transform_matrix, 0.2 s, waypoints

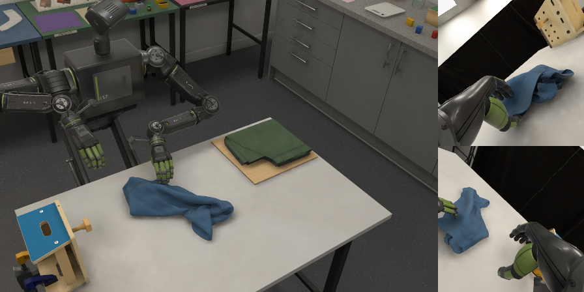R 421 -224 205, 18 4 -98, 97 18 18, 73, tips 15 3 125, 21 91 125, 4 90 125, -13 91 122, -27 90 109. L 464 12 31, 55 -18 -82, -77 27 -58, 48, tips 15 -16 124, 21 -79 125, 4 -79 125, -12 -80 121, -27 -82 109. Base. Camera 1728 -628 1315, -64 46 -62, 56 83 5
right matrix: -0.182 0.967 0.178 0.421 0.983 0.179 0.036 -0.224 0.003 0.182 -0.983 0.205; gripper: 0.073; thumb: 0.015 0.003 0.125; index: 0.021 0.091 0.125; middle: 0.004 0.090 0.125; ring: -0.013 0.091 0.122; little: -0.027 0.090 0.109
left matrix: -0.327 -0.770 0.548 0.464 -0.945 0.272 -0.182 0.012 -0.009 -0.577 -0.817 0.031; gripper: 0.048; thumb: 0.015 -0.016 0.124; index: 0.021 -0.079 0.125; middle: 0.004 -0.079 0.125; ring: -0.012 -0.080 0.121; little: -0.027 -0.082 0.109
base: 0.000 0.000 0.000

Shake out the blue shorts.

right matrix: -0.182 0.967 0.178 0.421 0.983 0.179 0.036 -0.224 0.003 0.182 -0.983 0.204; gripper: 0.072; thumb: 0.015 0.003 0.124; middle: 0.004 0.091 0.125; ring: -0.013 0.090 0.122; little: -0.028 0.093 0.107
left matrix: -0.325 -0.770 0.549 0.464 -0.946 0.272 -0.179 0.012 -0.011 -0.577 -0.816 0.029; gripper: 0.044; thumb: 0.015 -0.020 0.124; index: 0.021 -0.076 0.125; middle: 0.004 -0.077 0.125; ring: -0.012 -0.073 0.121; little: -0.027 -0.075 0.109
